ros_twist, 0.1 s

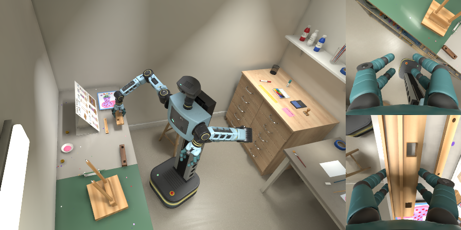R 318 -552 77, 5 -2 -100, 94 -35 5, 55, tips 19 -35 131, 19 36 131, -19 36 131, -19 -36 131. L 340 335 476, 31 0 -95, 26 -96 9, 36, tips 19 26 131, 19 -26 131, -19 -26 131, -19 26 131. Base. Camera 974 801 1589, -50 -51 -70, -78 61 12

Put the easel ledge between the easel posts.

right_twist: {linear: {x: 0.001, y: 0.000, z: 0.038}, angular: {x: 0.00, y: 0.00, z: 0.00}}
right_gripper: {position: 0.040}
right_thumb: {thumb_x: 0.000, thumb_y: 0.000, thumb_z: 0.000}
right_index: {index_x: 0.000, index_y: 0.000, index_z: 0.000}
right_middle: {middle_x: 0.000, middle_y: 0.000, middle_z: 0.000}
right_ring: {ring_x: 0.000, ring_y: 0.000, ring_z: 0.000}
left_twist: {linear: {x: -0.003, y: 0.000, z: 0.039}, angular: {x: 0.00, y: 0.00, z: 0.00}}
left_gripper: {position: 0.036}
left_thumb: {thumb_x: 0.000, thumb_y: 0.000, thumb_z: 0.000}
left_index: {index_x: 0.000, index_y: 0.000, index_z: 0.000}
left_middle: {middle_x: 0.000, middle_y: 0.000, middle_z: 0.000}
left_ring: {ring_x: 0.000, ring_y: 0.000, ring_z: 0.000}
cmd_vel: {linear: {x: 0.000, y: 0.000}, angular: {z: 0.00}}
